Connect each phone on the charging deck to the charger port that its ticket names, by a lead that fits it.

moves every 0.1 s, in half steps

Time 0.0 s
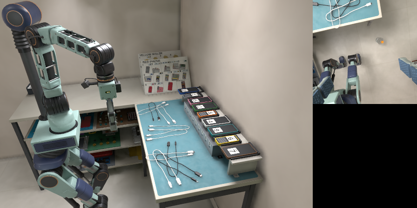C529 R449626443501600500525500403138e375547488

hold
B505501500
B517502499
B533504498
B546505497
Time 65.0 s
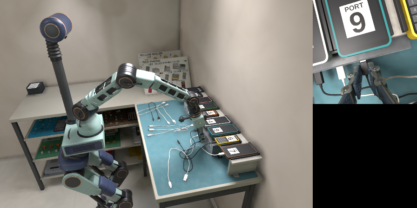C529 R557702505526596507520501402016e462596488

hold
R513500503
R506500500
R500500500
R498500500
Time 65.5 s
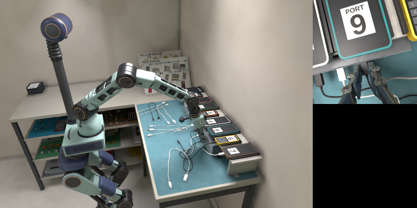C529 R558702505528596507520501402016e461595488

R498500500
hold
hold
R498500500500500500512
hold
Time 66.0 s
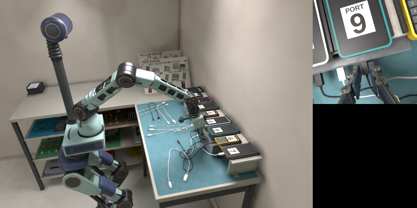C529 R557703505529596507520501402024e461595488

hold
hold
R498492499
R493478498
R480464501500494500500e476480487
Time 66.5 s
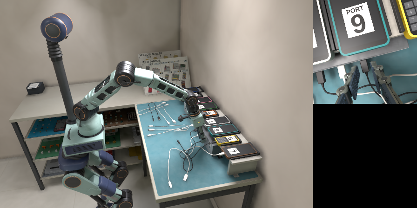C529 R556699505529595507520501402028e459593488

R460458506500482500500
R451468508502466500500
R452484514501446498500
R458500513501432498500
R464506513501428498500
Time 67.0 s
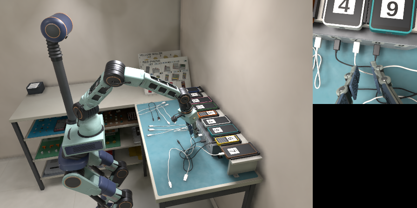C529 R544694508525595520561500421028e450589478

R466508513504426499500
R466508513504426499500
R467510510504428499500
R467510510504428499500e511550454
R467512510504428499500e516552463
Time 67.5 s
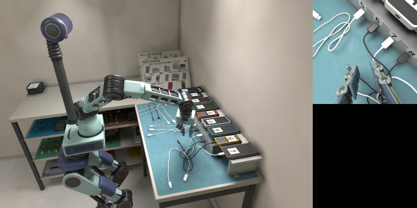C529 R535696511508594534598500478028e450599464

R466514511504428499500e520548474
R464516513502430500500e523542484
R462518512502436501500
R469524510502452501500
R481530507
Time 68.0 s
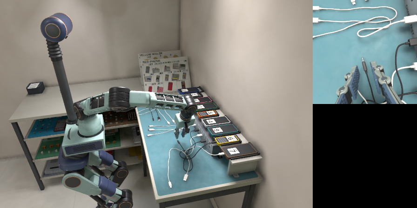C529 R526701514489593535595499532028e455610459

R491524504500496500500
R496512501500500500500
hold
hold
hold
R502506500500500500492
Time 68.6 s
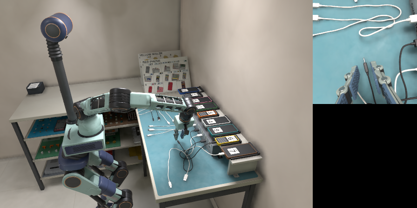C529 R525704514489593535595499533028e456611459

R502514500498500500500
R500528500496500499500
R500534502495500497500
R499530502
R500520500
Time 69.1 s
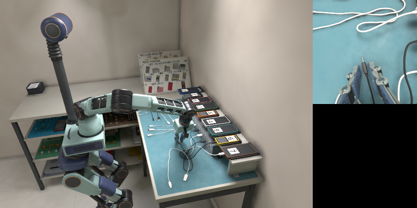C529 R525711514489594533595499533020e457613460

R500510500
hold
hold
R500500500500500500480
hold
hold
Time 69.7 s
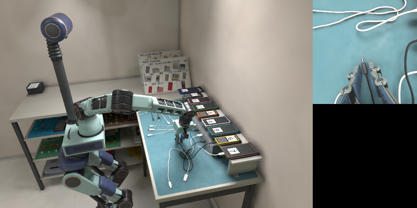C529 R525712514489594533595499533012e458613459

hold
hold
hold
hold
hold
R500486500
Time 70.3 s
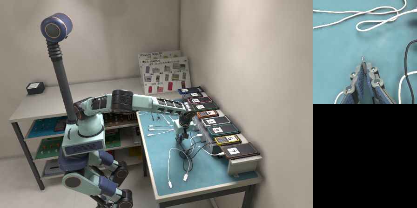C529 R525712514489594533595499533008e458613459

R502472500500502500500
R503454505500514500500
R508444515500528500500
R512448524500542500500
R516458531500554502500
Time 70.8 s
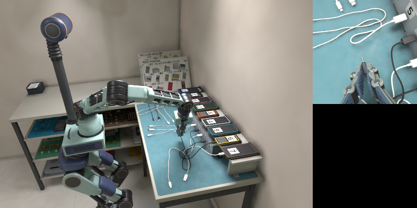C529 R528699518498594534600499508008e453604462

R517468535500562502500e477452524
R517474535500562500500
R519478536501564498500
R519480534502564500500
R519480534500564500500
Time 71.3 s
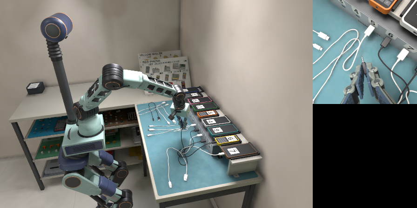C529 R532693528517594531587500450008e448590473

R519480534500564500500
R519482536500566500500
R519482536500566500500
R522480538500562500500
R524478539500560500500
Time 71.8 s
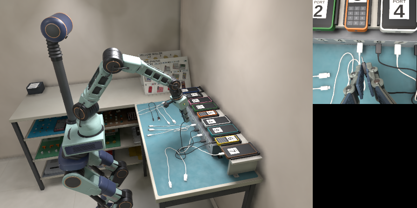C529 R538688538531594516544501410008e446579494

R531480542500552500500
R537484540500542500500
R535492526500524500500
R530498511
R517502502
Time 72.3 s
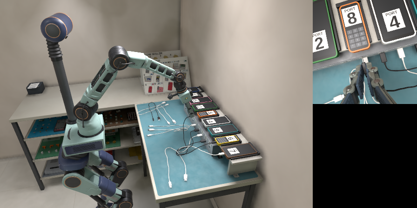C529 R546685545533594508520501402008e450580508

hold
R500500500500500498500
hold
hold
R504500501
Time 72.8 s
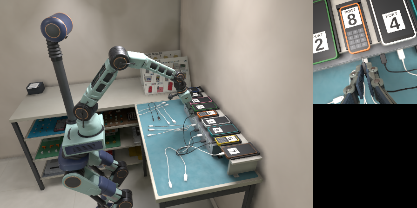C529 R546685545534594508520501402008e451581508

R511500503
R516500504
R515502502
R513500503
R516500504
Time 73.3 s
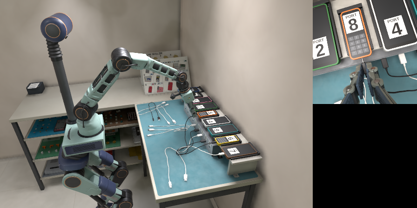C529 R550685546534594508520501402008e453583508

R517500504
R517500504
R519500503
R522500505
R519500503
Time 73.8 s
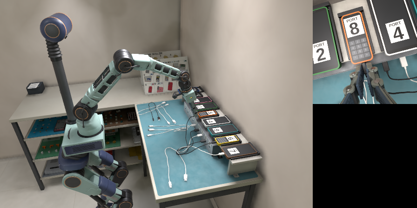C529 R552685546532594507520501402008e456585509

hold
R511500503
R504500501e494496493
R502500500
R500500500
